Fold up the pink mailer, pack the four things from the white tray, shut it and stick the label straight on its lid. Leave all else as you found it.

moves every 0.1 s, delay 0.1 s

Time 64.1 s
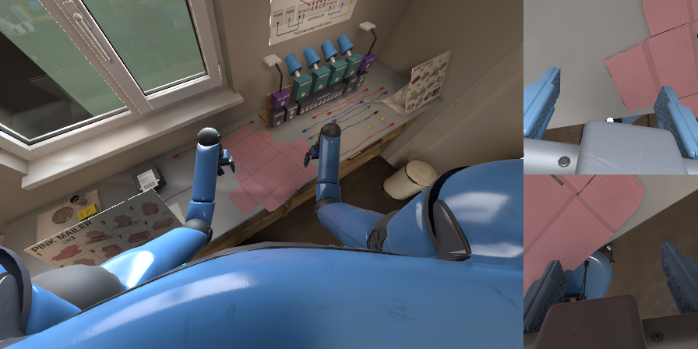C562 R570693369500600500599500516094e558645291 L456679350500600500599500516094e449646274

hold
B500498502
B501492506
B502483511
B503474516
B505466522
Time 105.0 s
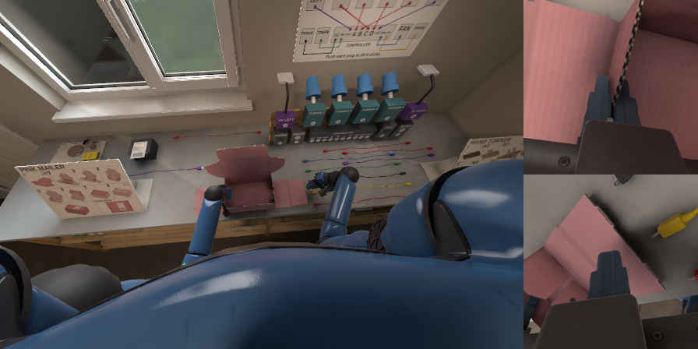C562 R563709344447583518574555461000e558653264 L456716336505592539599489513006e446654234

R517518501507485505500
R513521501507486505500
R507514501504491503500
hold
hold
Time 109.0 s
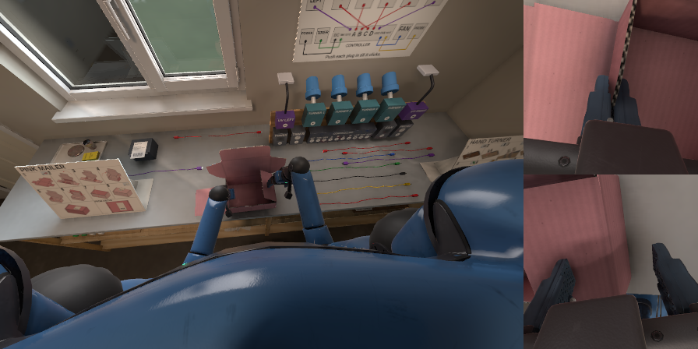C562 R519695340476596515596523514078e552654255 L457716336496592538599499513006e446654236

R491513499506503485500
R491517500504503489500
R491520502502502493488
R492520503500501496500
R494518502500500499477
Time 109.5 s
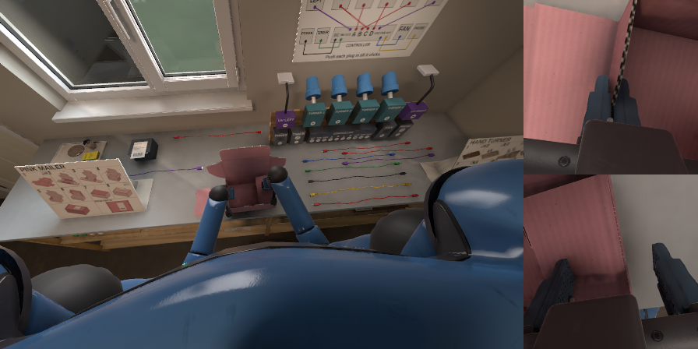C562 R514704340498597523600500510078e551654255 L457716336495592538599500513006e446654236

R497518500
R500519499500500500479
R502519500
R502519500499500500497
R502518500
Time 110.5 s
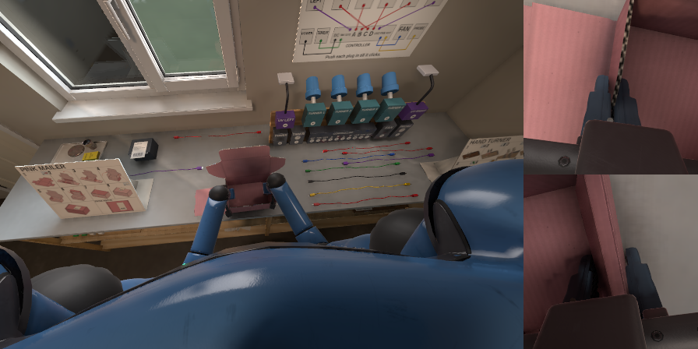C562 R514718341495597522599502510028e551654256 L457716336496592538599499513006e446654236

R508502501500500497490
R507502500500500497490
R505502500500500499490
R503503500499499501490
R502503500499499503490
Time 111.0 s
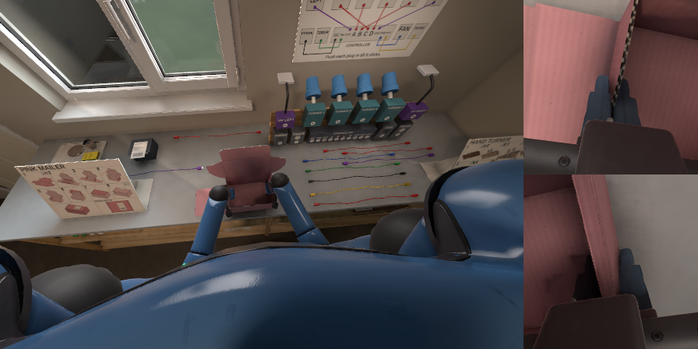C562 R516718341493597523599505511018e552654255 L457716336495592538599500513006e446654236

R502503500499499503491
R502503500500500499492
R502503500500502494492
R501503500500503491492
R500503500500503491500
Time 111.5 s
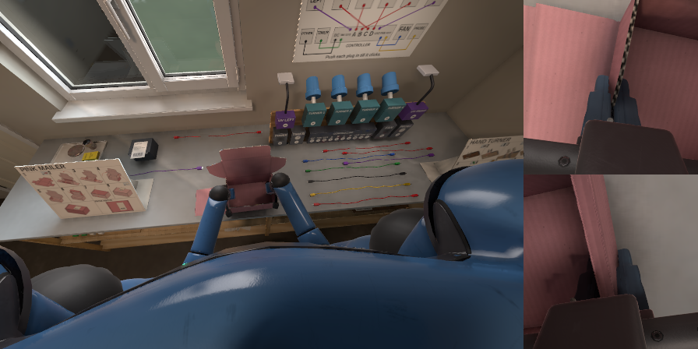C562 R516718341497597523599501510015e551654255 L457716336495593538599500513006e446654236

R500502500500502495500
R500502500500501498500
hold
R500502500499501498493
R499502501499501498493
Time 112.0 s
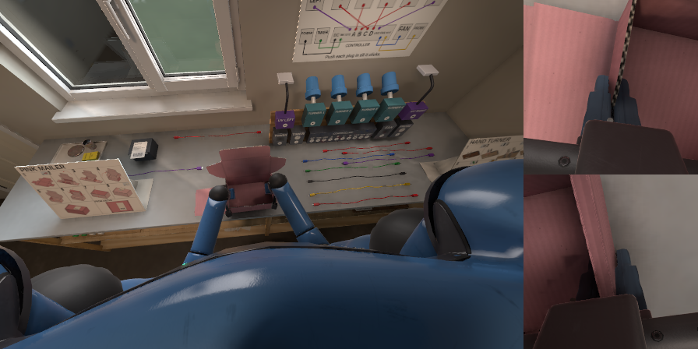C562 R516718341498597523599500510013e551654255 L457716336496593538599499513006e445654236

R499502501499501498494
R499503501
R499506500499501500500
R499511500
R500515500499501500500
R500519500
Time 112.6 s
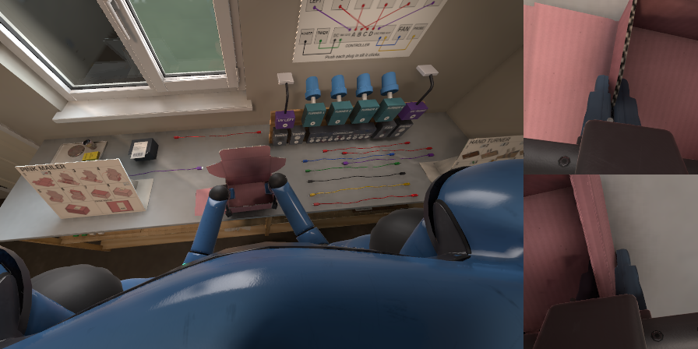C562 R517718341498597523599500511013e551654256 L457716337496593538599499513006e446654237

hold
R500517500
R500514500
R500510500
hold
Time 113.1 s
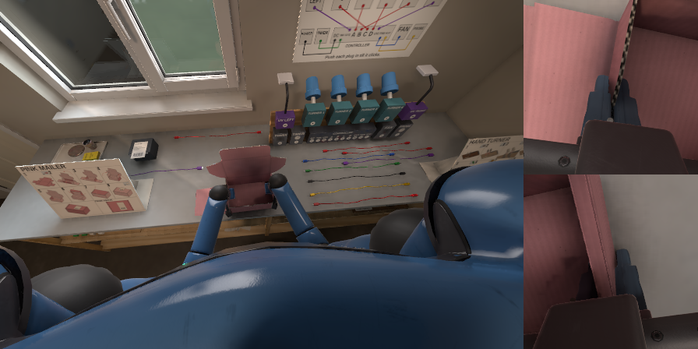C562 R517719341498597524599500510013e551654256 L457716337496592538599499513006e446654237

hold
L499502500500500501524
hold
hold
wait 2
L500501502
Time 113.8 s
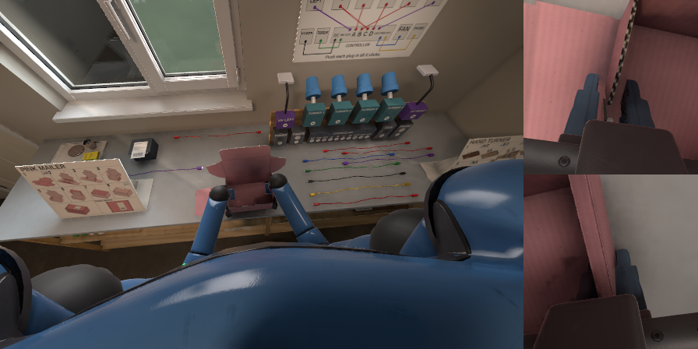C562 R517719341498597524599500510013e551654256 L457717336495592538599500513030e446654236

R500509500 L500498501
R500506500 L501485495
R500503500 L502471489
R500502500 L502465487
L499465487499499499494
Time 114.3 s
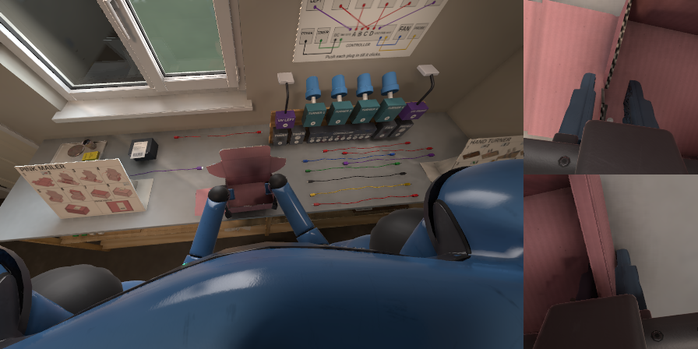C562 R517718341498597524599500510013e552654255 L457710333495592538599500513030e445654233

L486469489498499495500
L471476492498498490487
L462489494497497487500
L460501495497497485484
L460509495497496485500
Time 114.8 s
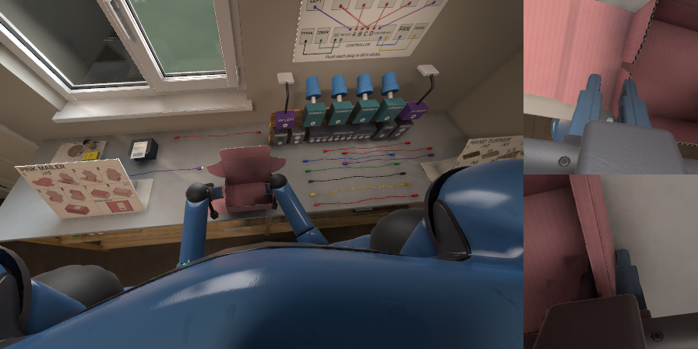C562 R517719341498597523599500510013e551654255 L447696327506593535598487516017e446653228

L461513495497496485496
R501502500499500502500 L462515495497496485500
R501501500498500504500 L462515496497496485494
R501501500498501505500 L462516496496496485500
R501501500498501506500 L462517496496497485500
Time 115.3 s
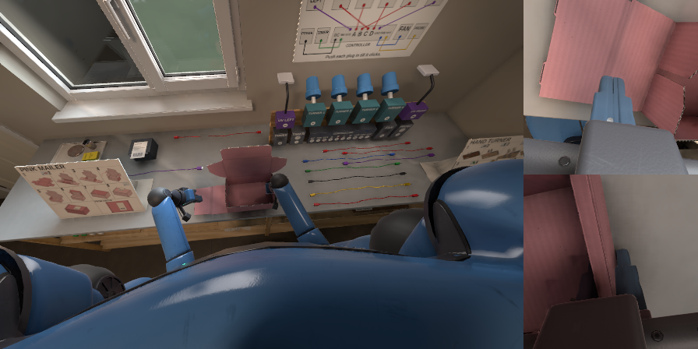C562 R517718341494597523599504510013e552654254 L423703324534589531587457525000e444654240

R501501500498500506500 L464519496497497485500
R501501500499500505500 L467520496497496486500
L475523497497496488500
L483523498497497490500
L492515499
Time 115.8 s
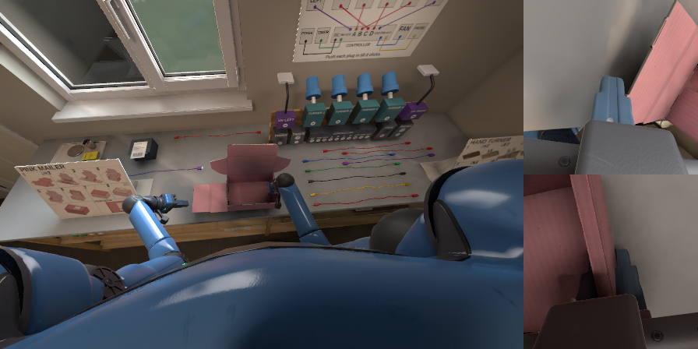C562 R517718341486597522599512510013e553654253 L407713322554579529572439532000e432652250

L497505500500500499500
R500501500499500501500
hold
hold
hold
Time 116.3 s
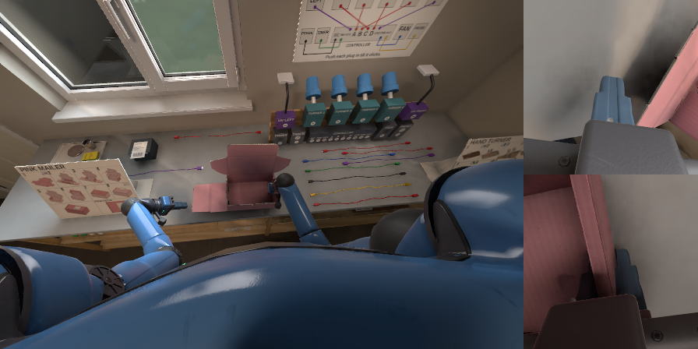C562 R517719341486597522599512510013e552654253 L405717322558576529569435533000e427650253

L500500501
L500500502
hold
hold
hold
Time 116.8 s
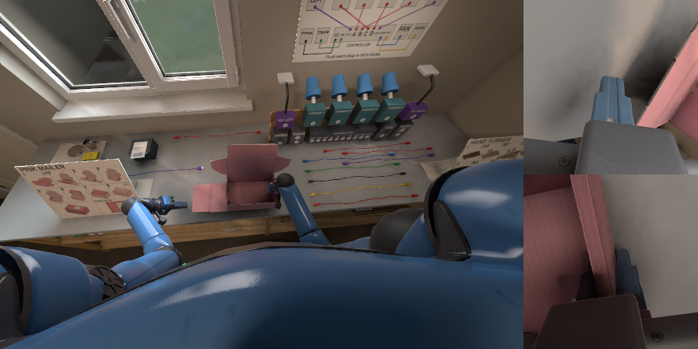C562 R517718341486597522599512510013e552654253 L405717323558576529569435533000e427650254

L513506508499501500500
L527510517
L532508518
R500501500499500500500 L530500514500501500500
R500502500499500497500 L521487509500502500500
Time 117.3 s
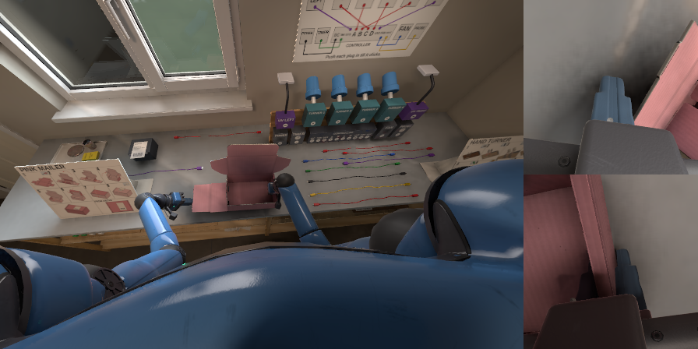C562 R517718341486597522599512510013e552654253 L417720329558577527569436533000e431651254

R499502500500500494500 L511477503500504500510
R499503500500500492500 L509471501501506500500
R498504500500500492500 L511469502500508500535
L514472502500509499500
L516477502500510499540
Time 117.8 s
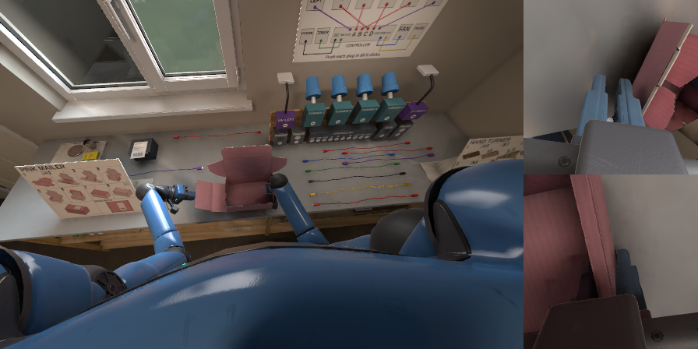C562 R517719341497597523600500510013e552654255 L423706331560577521573436525019e434651254

R500504500 L518483502501511501534
R500504500499500499500 L520486504503511503534
L524488506504511504500
L527489507503510506500
L531490506502506508500
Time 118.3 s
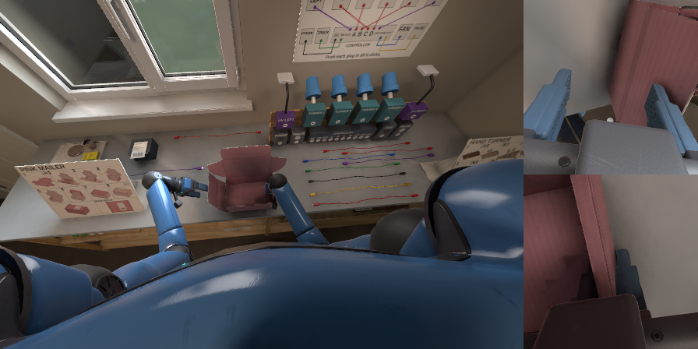C562 R517719341498597523600500510013e552654255 L434697333559580513580440507075e436652255

L534491505502502509503
L531493504502499512500
L524495504502498513500
L513498503502499508500
hold
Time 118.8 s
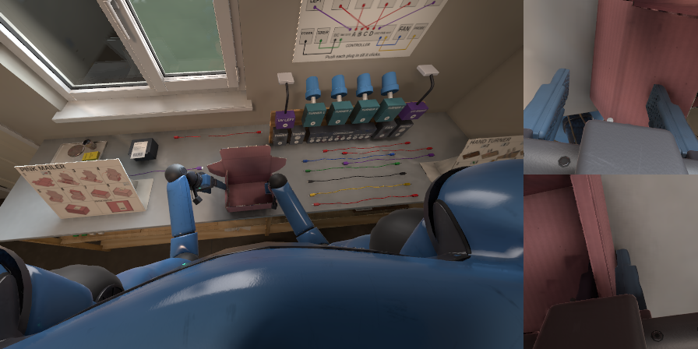C562 R516719341498597523600500510013e551654255 L449693335541590515591458504077e442653250

hold
L507502502501500507500
L514504503502499514500
L517506503503498516500
L515509502503497517500
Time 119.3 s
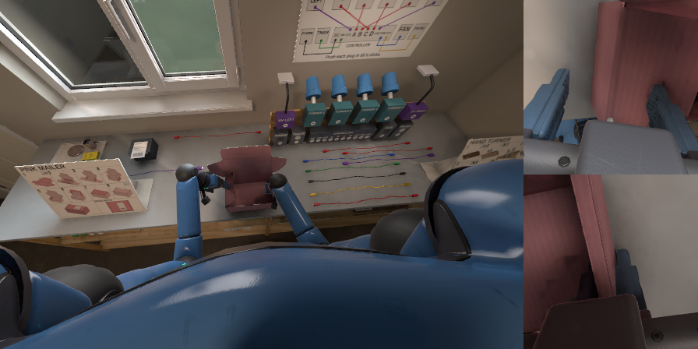C562 R517719341498597523600500509013e551654255 L454695335525595518596474504077e445653246

L512511501503497517500
L509513501502497516500
L508517503501498512500
L508521505500499508489
L507520504500499504500
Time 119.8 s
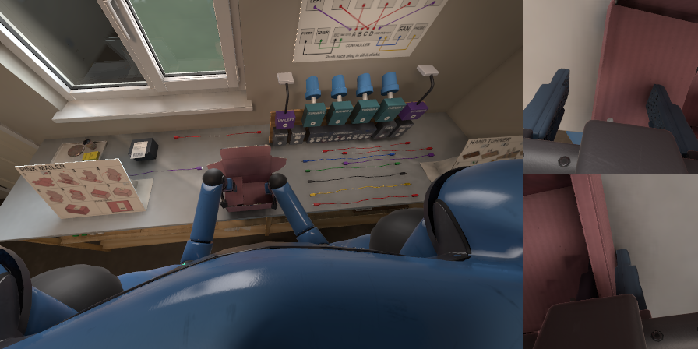C562 R517719341498597523600500510013e551654256 L459703336499597522600499508077e447653245

L505518502500500501478
L503517501
L501518500500500500477
L499519500
L498521500500500500497
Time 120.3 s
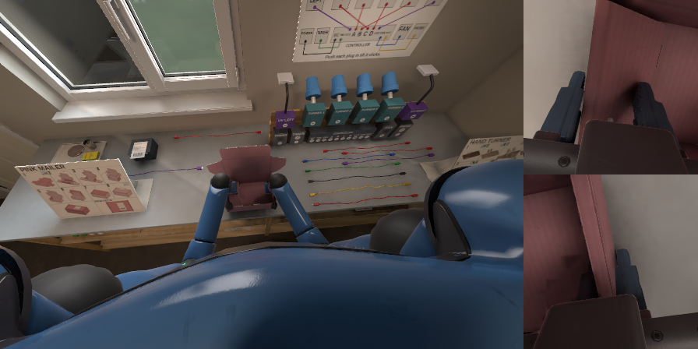C562 R516719341498597523600500510013e551654256 L461713337498597523600500509049e447653245

L498519501
L499516500499500500484
L497509500
L497505500500500500490
L495504500500500500490
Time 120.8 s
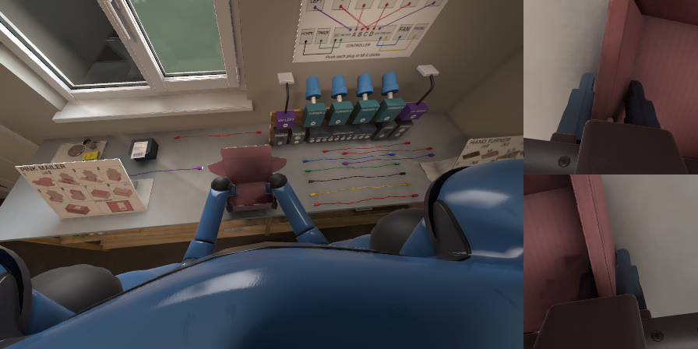C562 R517719341498597523600499509013e552654256 L460718337498597523600500509031e447653246

L494503500500500501490
L494503500499500502490
L494503500499501503490
L495503500500501501490
L496503500500501499490
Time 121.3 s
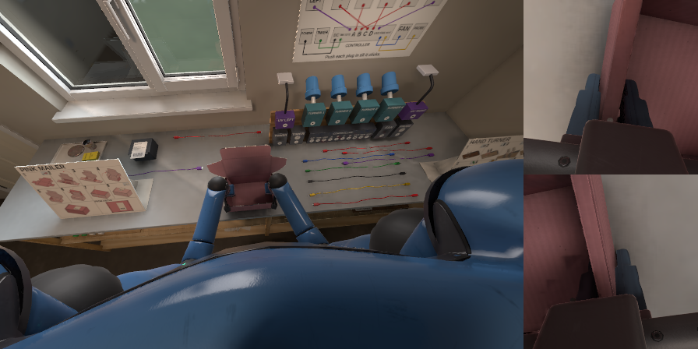C562 R517719341498597523600500509013e551654256 L458718337501597522600497509021e447654245

L497503500500502497490
L498503500500502497491
L498503500500501502492
L498503500500499507492
L499503500499499509492
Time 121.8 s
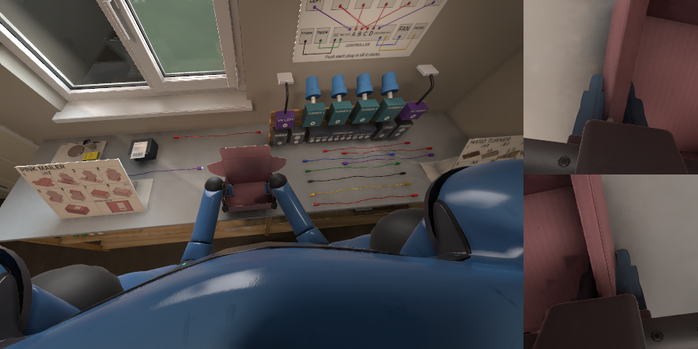C562 R516719341498597523600500509013e551654256 L457718337504597523600495508016e446654244

L499503500499499509500
hold
R499504500 L500503500500500502500
hold
L501503500499500502493
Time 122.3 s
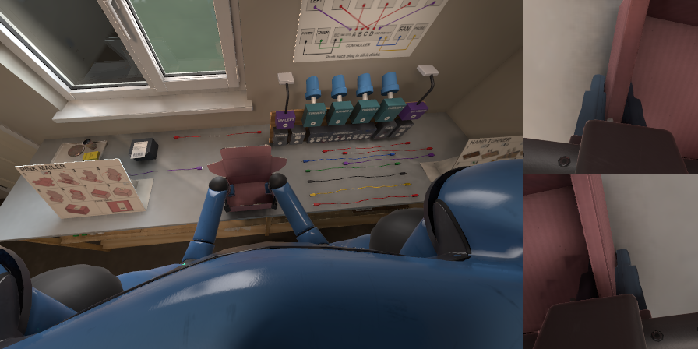C562 R517719341498597523600499509013e551654256 L457718337497597523600501509013e447653245

L501503500499500502493
L501503500499500502493
hold
L501507500500500500500
L501511500500501499500
L501516500
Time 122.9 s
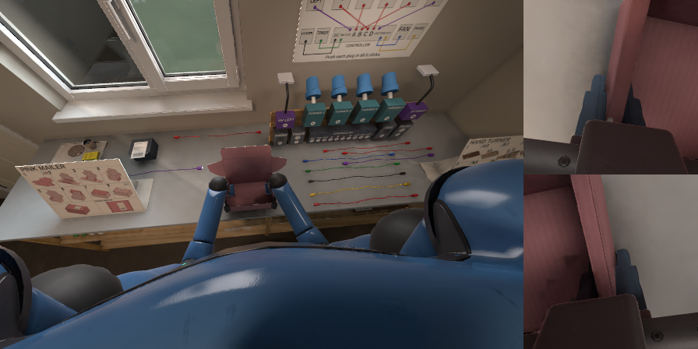C562 R517719342498597523600500509013e551654256 L457718337498597523600500509013e447654246

L501519500
L501519499
hold
L500515499
L501512499
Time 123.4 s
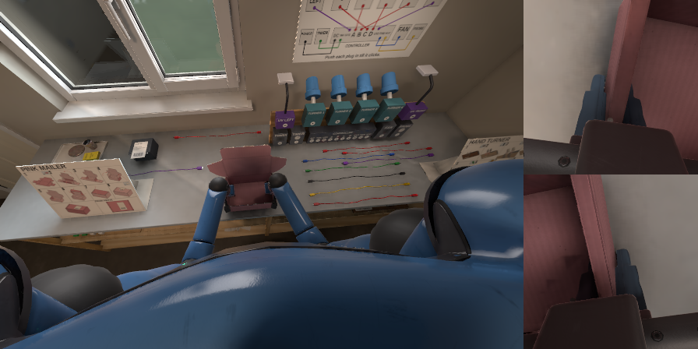C562 R517719342498597523600500509013e551654257 L457718338497597524600500509013e447654246

L501511499
hold
hold
R500502500 L501506500499500500500
R500501500500500500500 L500502500500500500521
R500500500 L500501500
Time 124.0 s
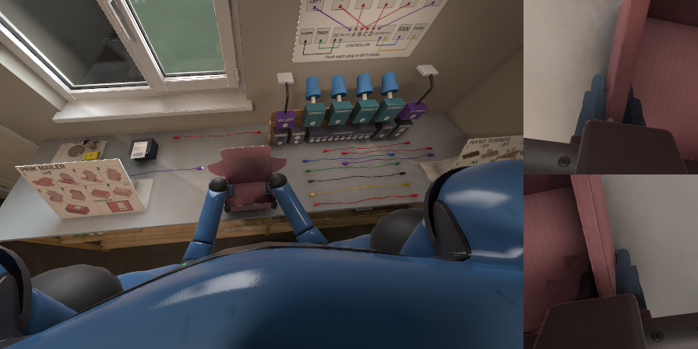C562 R517719341498597523600500509013e551654256 L457718337497597524600501509013e447654245

hold
hold
hold
hold
L500496500500500500506
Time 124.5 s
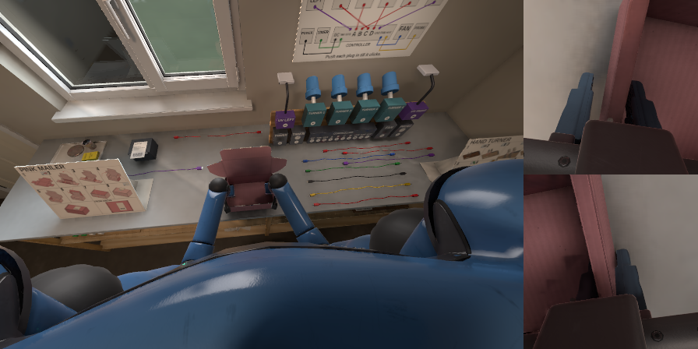C562 R517718340498597523600500509013e551654255 L457719336497597524600501509034e447654244

L501481496
L502465491500500500505
L501457489
L499457488499501501500
L490465483494505503500
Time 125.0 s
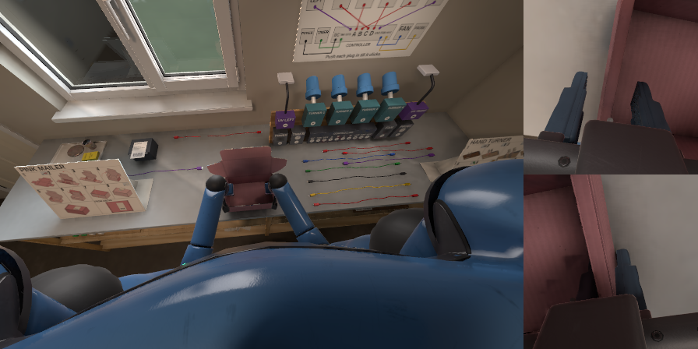C562 R517719340498597523600500509013e551654255 L457705333497597524600500509045e446654240

R499499501 L480476478489509505500
R497495506500499500500 L470489476487511506500
R494491512500497500500 L464500475487512507500
R491491516500496500500 L461508474487511507500
R491493517500496500500 L459511474486511507500
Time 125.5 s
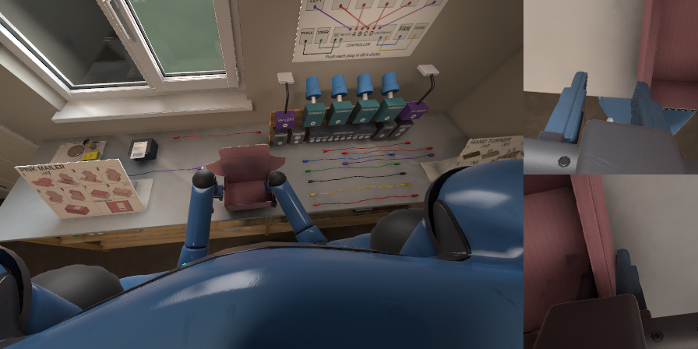C562 R515716344498597523599499512013e549654259 L443695321490599506599510489045e446654239

R494496511 L458512474486512508500
R498498504 L459511474487512508500
L460510474487511507500
L460510474486511507500
L461508475485511508500
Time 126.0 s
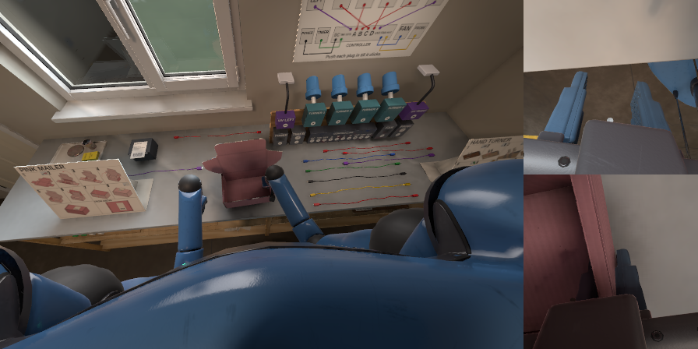C562 R513715348497597523599499515013e548653262 L423700308478597488593517468045e446654237

L462506475485510507503
L463503476485509507500
L464500477485510506500
L467497478485509506500
L469496477484509506500
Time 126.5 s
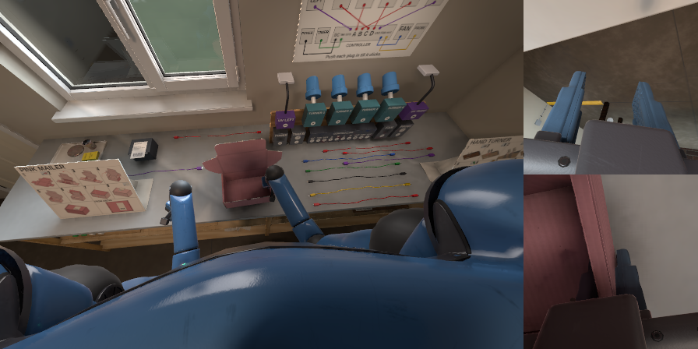C562 R513715348497597523599499515013e548653262 L403703295463587468583515446048e446654237

L470494478483508506500
L471491479483508505500
L473489480483507505500
L475487481483507505500
L478486482483506504500
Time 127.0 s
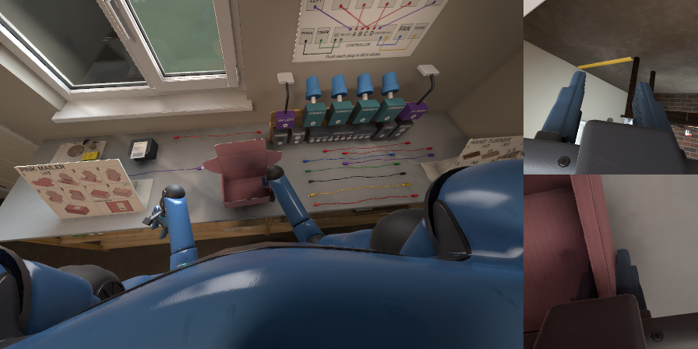C562 R513715348497597523599499515013e548653262 L387699284449570450573504431048e445654238

L479484483483505504500
L480483483482505504500
L481483484482505504500
L483482484482505503500
L483481485482505503500
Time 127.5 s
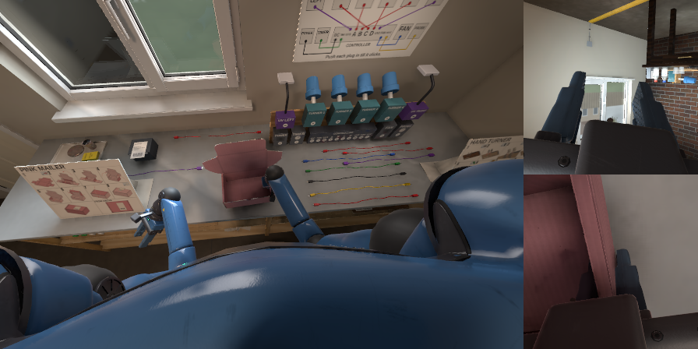C562 R513715348497597523599499515013e548653262 L375690275439548437566485426048e444654240

L483481485483505504500
L484481485483505504500
L484481485482505503500
L483481486482505503500
L484481486483504504500
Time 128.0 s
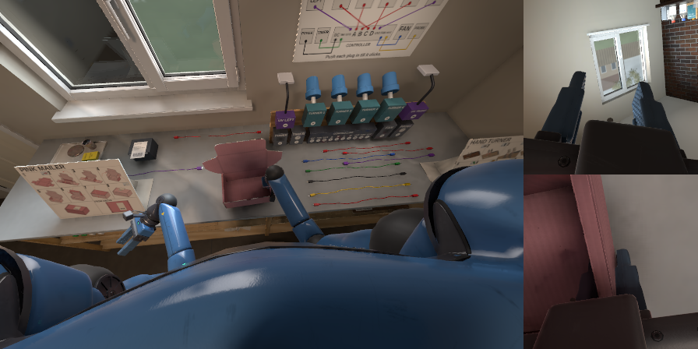C562 R513715348497597523599499515013e548653262 L365679266430519431560462429048e445654238

L485482488484504503500
L491489493490503502500
L498496497496501501500
L500499500
hold
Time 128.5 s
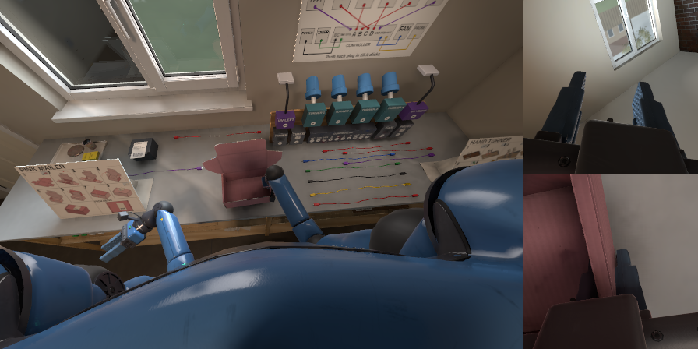C562 R513715348497597523599499515013e548653262 L360673262427503432558451435048e446654236

B500501499
B501506490
B502514474
B504523457
B505530445
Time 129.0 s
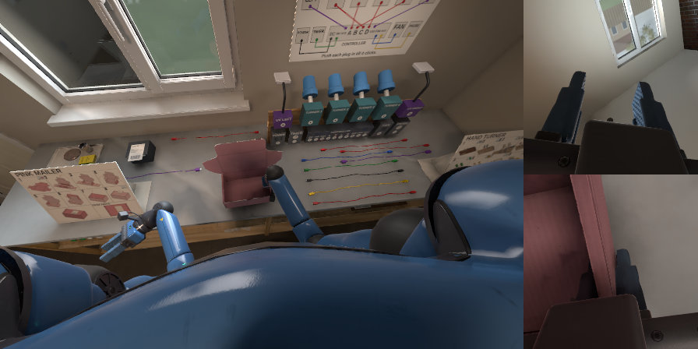C562 R512715348497597523599499515013e546653261 L359672262426502432558451435048e443654237

B506533439
B506532441
B505527449
B503520461
B502510478
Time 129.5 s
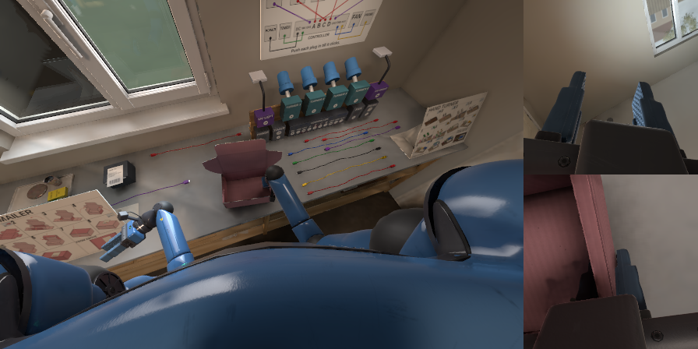C562 R514715348498597523599499515013e550653262 L360673262427503432558451435048e447654236

hold
B500500499
B499501498
B500503496
B500504494
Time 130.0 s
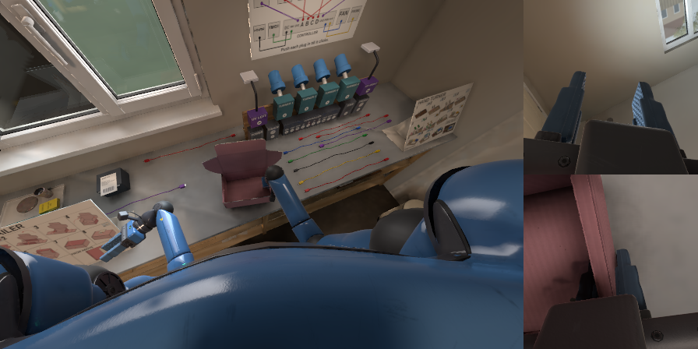C562 R513715348497597523599499515013e547653262 L360673262427503432558451435048e445654236

B501505493
B501505492
B501505490
B500505488
B501506487
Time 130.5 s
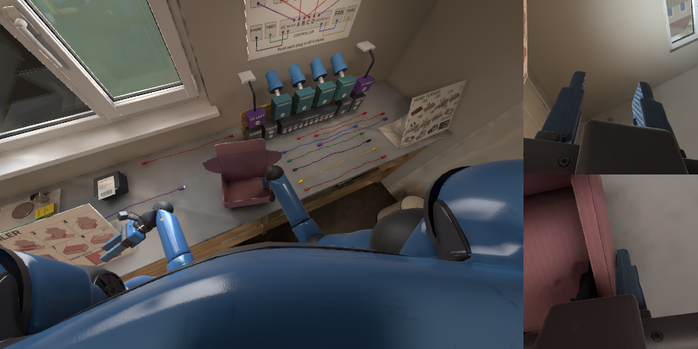C562 R513715348498597523599499515013e548653262 L360673262426503432558451435048e446654236

B501507487
B501508486
B501509485
B501509484
B501509484
